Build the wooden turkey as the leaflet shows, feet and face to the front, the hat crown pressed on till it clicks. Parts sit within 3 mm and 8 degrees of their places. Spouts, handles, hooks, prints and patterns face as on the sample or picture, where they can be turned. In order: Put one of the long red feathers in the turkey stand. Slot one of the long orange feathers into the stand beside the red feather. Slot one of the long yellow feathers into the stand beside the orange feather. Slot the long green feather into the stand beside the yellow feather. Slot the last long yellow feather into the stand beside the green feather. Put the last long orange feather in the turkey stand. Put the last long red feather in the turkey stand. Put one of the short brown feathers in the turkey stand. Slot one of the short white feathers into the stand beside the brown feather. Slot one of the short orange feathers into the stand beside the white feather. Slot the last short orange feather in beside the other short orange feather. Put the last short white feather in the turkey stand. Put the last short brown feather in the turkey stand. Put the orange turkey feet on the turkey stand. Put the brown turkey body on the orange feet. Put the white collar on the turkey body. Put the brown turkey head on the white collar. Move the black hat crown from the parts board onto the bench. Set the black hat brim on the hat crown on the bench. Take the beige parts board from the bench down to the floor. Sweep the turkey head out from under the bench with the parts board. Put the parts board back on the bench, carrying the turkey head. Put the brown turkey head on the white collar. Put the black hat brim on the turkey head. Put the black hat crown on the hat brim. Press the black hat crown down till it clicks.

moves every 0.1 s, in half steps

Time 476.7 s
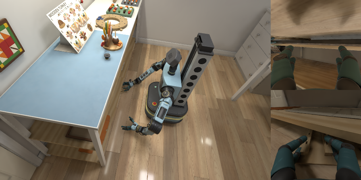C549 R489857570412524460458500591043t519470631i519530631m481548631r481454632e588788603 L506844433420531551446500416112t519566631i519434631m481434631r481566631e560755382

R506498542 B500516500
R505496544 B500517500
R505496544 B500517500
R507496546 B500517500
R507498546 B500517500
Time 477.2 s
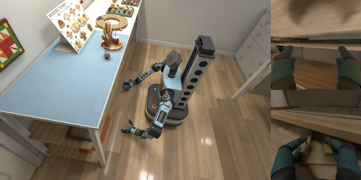C549 R489857570412524459458500591043t519470631i519530631m481548631r481454632e586785596 L505844424420531551446500416112t519566631i519434631m481434631r481566631e559755373

R507498546 B500518500
R505498545 B500518500
R505498545 B500517500
R505498545 B500517500
R505498545 B500517500
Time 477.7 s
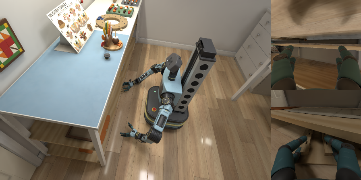C549 R489857569412524459458500591043t519470631i519530631m481548631r481454632e584784589 L503844415420531551446500416112t519566631i519434631m481434631r481566631e558755364

R505498544 B500517500
R504498541 B500516499
R505498539 B500515499
R506498537 B500514500
R504496536 B500513500
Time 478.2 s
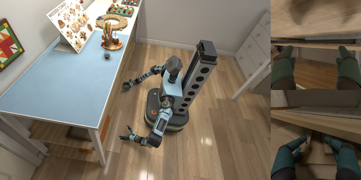C549 R489857570412524459458500591043t519470631i519530631m481548631r481454632e582783581 L502844408420531551446500416112t519566631i519434631m481434631r481566631e557755356

R505496535 B500512500
R504498532 B500511500
R504498528 B500511500
R502498525 B500510500
R503498523 B500508500
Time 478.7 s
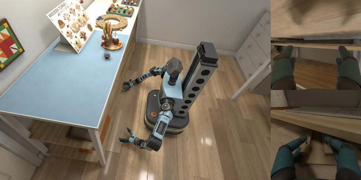C549 R489857570412524459458500591043t519470631i519530631m481548631r481454632e579783574 L502844401420531551446500416112t519566631i519434631m481434631r481566631e556755350

R502498520 B500507500
R501498518 B500506500
R501498513 B500505500
R501498509
R501498507 B500501500
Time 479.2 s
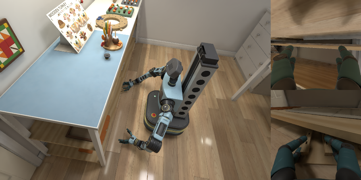C549 R489857570412524459458500591043t519470631i519530631m481548631r481454632e578783571 L501844399420531551446500416112t519566631i519434631m481434631r481566631e555755347

hold
hold
hold
R500498500500500500500
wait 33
R497498492500504500500
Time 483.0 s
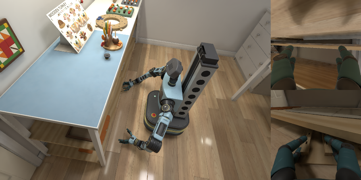C549 R489857571412524459458500591043t519470631i519530631m481548631r481454632e578783571 L501844399420531551446500416112t519566631i519434631m481434631r481566631e555755347

R494498482500506500500
R493498475500508500500
R492498473500510500500e511494511
R492496473500510500500
R492496473500510500500
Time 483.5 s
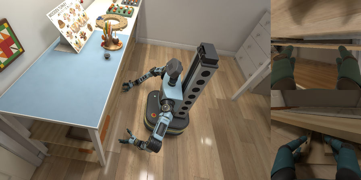C549 R487857566410524464463500593043t519470631i519530631m481548631r481454632e580782572 L501844399420531551446500416112t519566631i519434631m481434631r481566631e555755347

R492498473500510500500
R492498473500510500500
R492498473500512500500
R492498473500512500500
R491498475499512502500
